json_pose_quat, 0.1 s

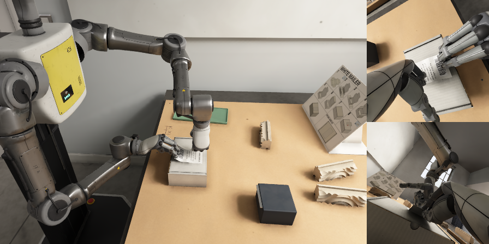R 502 -5 102, 83 2 -56, 55 -9 83, 0, tips 18 44 134, 25 56 135, 6 58 135, -12 51 130. L 573 50 96, -18 63 -75, -20 72 66, 39, tips 9 10 133, 22 -46 69, 5 -44 69, -11 -41 63. Base. Camera 617 -813 805, -8 82 -56, 100 9 -2
{"right": {"position": [0.502, -0.005, 0.102], "rotation": [0.311, 0.648, 0.598, 0.354], "gripper": 0.000, "thumb": [0.018, 0.044, 0.134], "index": [0.025, 0.056, 0.135], "middle": [0.006, 0.058, 0.135], "ring": [-0.012, 0.051, 0.130]}, "left": {"position": [0.573, 0.050, 0.096], "rotation": [0.049, 0.126, -0.927, -0.349], "gripper": 0.039, "thumb": [0.009, 0.010, 0.133], "index": [0.022, -0.046, 0.069], "middle": [0.005, -0.044, 0.069], "ring": [-0.011, -0.041, 0.063]}, "base": [0.000, 0.000, 0.000]}

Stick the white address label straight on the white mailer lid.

{"right": {"thumb": [0.013, 0.054, 0.130], "index": [0.024, 0.049, 0.132], "middle": [0.006, 0.054, 0.134], "ring": [-0.011, 0.050, 0.129]}, "left": {"position": [0.574, 0.049, 0.084], "rotation": [0.047, 0.126, -0.928, -0.347], "ring": [-0.011, -0.041, 0.064]}}
